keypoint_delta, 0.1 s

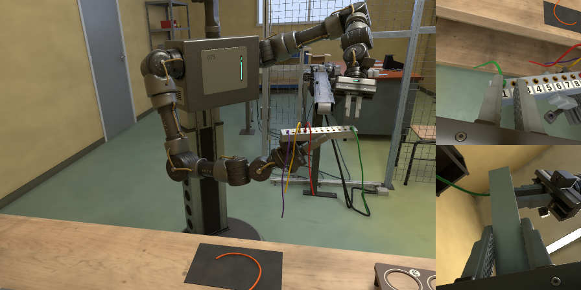R 291 314 843, 83 -54 -11, -4 -25 97, 30. L 380 259 851, -28 68 -67, -95 -9 31, 14. Camera 494, -2 36 93, 100 5 0

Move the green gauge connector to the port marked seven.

R500499500499493529501507471 L500507496501500500501500501
